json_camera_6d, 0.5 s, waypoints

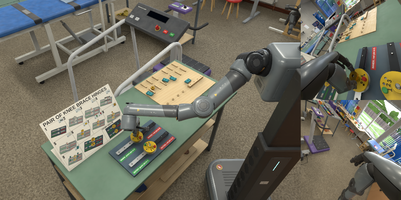R 820 -429 1401, 0 72 69, 34 -65 68, 96, tips 17 -13 122, 29 106 123, 6 107 125, -18 107 121. L -81 178 1330, 0 72 69, -5 69 -72, 13, tips 15 -25 123, 25 -65 125, 6 -45 64, -14 -43 56. Base. Camera 1142, 0 -72 -70
{"right": {"position": [0.820, -0.429, 1.401], "rotation": [-0.942, -0.230, 0.245, 0.336, -0.655, 0.677], "gripper": 0.096, "thumb": [0.017, -0.013, 0.122], "index": [0.029, 0.106, 0.123], "middle": [0.006, 0.107, 0.125], "ring": [-0.018, 0.107, 0.121]}, "left": {"position": [-0.081, 0.178, 1.330], "rotation": [0.999, 0.040, -0.036, -0.054, 0.692, -0.720], "gripper": 0.013, "thumb": [0.015, -0.025, 0.123], "index": [0.025, -0.065, 0.125], "middle": [0.006, -0.045, 0.064], "ring": [-0.014, -0.043, 0.056]}, "base": [0.000, 0.000, 0.000]}

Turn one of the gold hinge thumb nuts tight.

{"right": {"position": [0.819, -0.429, 1.401], "rotation": [-0.942, -0.229, 0.245, 0.336, -0.656, 0.676], "gripper": 0.096, "thumb": [0.017, -0.013, 0.122], "index": [0.029, 0.106, 0.124], "middle": [0.006, 0.107, 0.125], "ring": [-0.018, 0.107, 0.121]}, "left": {"position": [-0.082, 0.179, 1.327], "rotation": [0.881, -0.329, 0.340, 0.473, 0.610, -0.636], "gripper": 0.018, "thumb": [0.016, -0.021, 0.123], "index": [0.025, -0.069, 0.125], "middle": [0.006, -0.045, 0.064], "ring": [-0.013, -0.043, 0.056]}, "base": [0.000, 0.000, 0.000]}
